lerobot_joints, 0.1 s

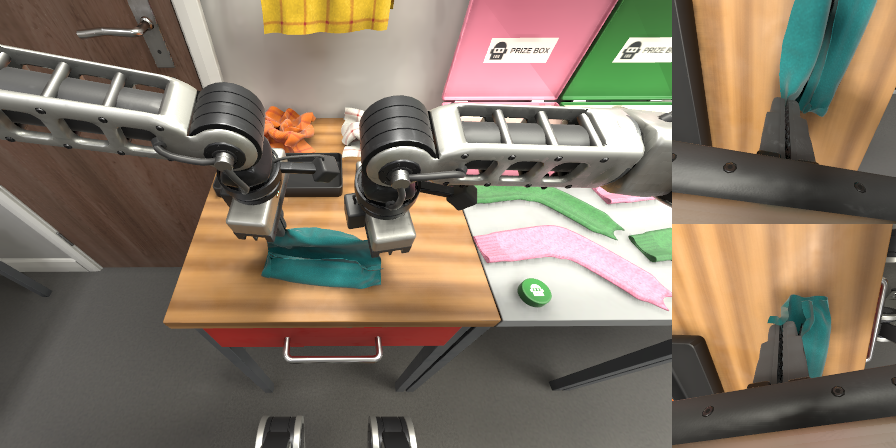R joints 77 27 -87 119 -113 95 172, 374 -59 883, 21 -4 -98, -97 -15 -20, 2. L joints 97 34 -107 119 -104 72 -9, 395 91 884, 20 -4 -98, -97 12 -21, 2. Torso joints 382. Base. Head 0 52. Camera 115 0 1248, 62 0 -79, 0 -100 0
{"right_j1.pos": 77.3, "right_j2.pos": 27.1, "right_j3.pos": -87.1, "right_j4.pos": 118.9, "right_j5.pos": -113.3, "right_j6.pos": 95.1, "right_j7.pos": 172.1, "right_grip.pos": 2, "left_j1.pos": 96.8, "left_j2.pos": 34.2, "left_j3.pos": -107.3, "left_j4.pos": 119.3, "left_j5.pos": -103.6, "left_j6.pos": 72.5, "left_j7.pos": -9.2, "left_grip.pos": 2, "t1.pos": 382.2, "forward.pos": 0.0, "left.pos": 0.0, "turn_left.pos": 0.0, "pan.pos": 0.0, "tilt.pos": 52.0}

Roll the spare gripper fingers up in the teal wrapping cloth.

{"right_j1.pos": 74.5, "right_j2.pos": 27.0, "right_j3.pos": -84.8, "right_j4.pos": 120.3, "right_j5.pos": -115.4, "right_j6.pos": 97.6, "right_j7.pos": 172.3, "right_grip.pos": 0, "left_j1.pos": 96.9, "left_j2.pos": 34.4, "left_j3.pos": -107.5, "left_j4.pos": 120.6, "left_j5.pos": -104.5, "left_j6.pos": 72.7, "left_j7.pos": -7.9, "left_grip.pos": 0, "t1.pos": 382.8, "forward.pos": 0.0, "left.pos": 0.0, "turn_left.pos": 0.0, "pan.pos": 0.0, "tilt.pos": 52.0}
